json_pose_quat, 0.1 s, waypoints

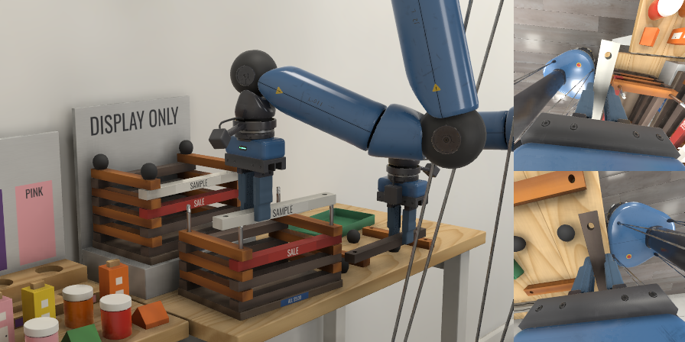R 296 -181 856, 0 0 -100, -100 0 0, 23. L 277 289 1001, 0 0 -100, 100 -10 0, 23. Base. Camera -595 1233 1323, 66 -72 -19, -74 -68 -1
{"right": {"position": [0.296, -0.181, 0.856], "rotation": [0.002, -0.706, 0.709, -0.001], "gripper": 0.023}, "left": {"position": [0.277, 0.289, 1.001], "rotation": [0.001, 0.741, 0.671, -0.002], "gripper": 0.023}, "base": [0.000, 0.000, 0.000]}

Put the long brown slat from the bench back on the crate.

{"right": {"position": [0.297, -0.178, 0.952], "rotation": [0.003, -0.702, 0.712, 0.000], "gripper": 0.000}, "left": {"rotation": [0.002, 0.741, 0.671, -0.001], "gripper": 0.000}, "base": [0.000, -0.001, 0.000]}
